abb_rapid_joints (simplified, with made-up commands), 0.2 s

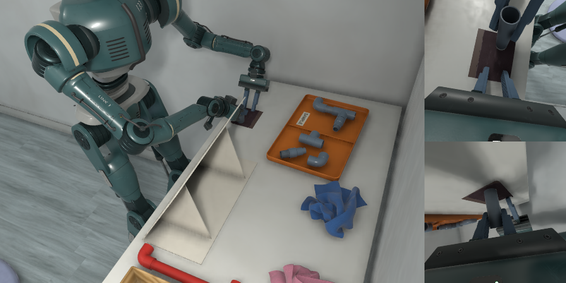R joints 51 -1 -96 79 -137 24 15, 348 253 836, 12 82 -57, -98 19 7, 26. L joints -11 39 7 99 72 -87 -84, 338 328 797, 7 -53 -85, -99 -12 0, 28. Torso joints 446. Base. Camera 977 -739 1726, -46 59 -66, 82 57 -7
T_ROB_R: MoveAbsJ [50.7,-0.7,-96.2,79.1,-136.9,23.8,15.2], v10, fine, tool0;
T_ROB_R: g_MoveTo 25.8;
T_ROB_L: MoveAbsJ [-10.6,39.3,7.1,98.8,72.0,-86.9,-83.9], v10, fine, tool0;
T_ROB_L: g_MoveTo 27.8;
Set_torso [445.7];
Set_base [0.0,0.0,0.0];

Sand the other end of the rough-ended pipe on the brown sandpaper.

T_ROB_R: MoveAbsJ [53.2,-3.6,-97.0,77.6,-134.9,26.4,16.3], v80, fine, tool0;
T_ROB_R: g_MoveTo 0.0;
T_ROB_L: MoveAbsJ [-10.7,38.9,6.5,98.1,71.2,-86.2,-84.3], v30, fine, tool0;
T_ROB_L: g_MoveTo 27.7;
Set_torso [444.8];
Set_base [0.1,0.0,0.0];
